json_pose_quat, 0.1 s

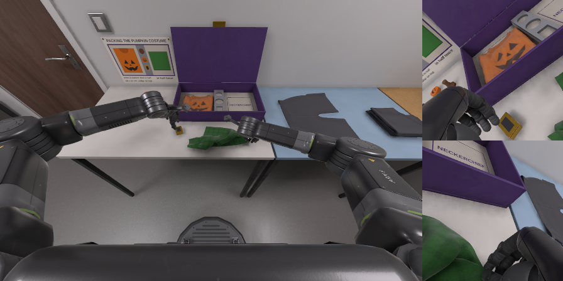R 525 -188 838, 0 0 -100, 80 -60 0, 0, tips 20 49 121, 21 59 126, 4 52 123, -13 51 121, -28 53 109. L 549 170 933, 0 0 -100, -100 0 0, 32, tips 15 -23 124, 21 -71 125, 4 -70 125, -13 -71 122, -28 -73 109. Base. Head 0 52. Camera 74 0 1423, 61 0 -80, 0 -100 0
{"right": {"position": [0.525, -0.188, 0.838], "rotation": [0.002, -0.895, -0.446, 0.001], "gripper": 0.000, "thumb": [0.020, 0.049, 0.121], "index": [0.021, 0.059, 0.126], "middle": [0.004, 0.052, 0.123], "ring": [-0.013, 0.051, 0.121], "little": [-0.028, 0.053, 0.109]}, "left": {"position": [0.549, 0.170, 0.933], "rotation": [0.000, 0.706, -0.708, 0.001], "gripper": 0.032, "thumb": [0.015, -0.023, 0.124], "index": [0.021, -0.071, 0.125], "middle": [0.004, -0.070, 0.125], "ring": [-0.013, -0.071, 0.122], "little": [-0.028, -0.073, 0.109]}, "base": [0.000, 0.000, 0.000], "head": [-0.001, 0.906]}

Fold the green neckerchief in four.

{"right": {"position": [0.527, -0.207, 0.837], "rotation": [0.003, -0.877, -0.481, 0.001], "thumb": [0.022, 0.079, 0.100], "index": [0.020, 0.033, 0.114], "middle": [0.005, 0.045, 0.120]}, "left": {"position": [0.549, 0.170, 0.932], "index": [0.021, -0.070, 0.125], "middle": [0.004, -0.071, 0.125], "ring": [-0.013, -0.072, 0.122], "little": [-0.028, -0.074, 0.109]}, "head": [0.001, 0.906]}
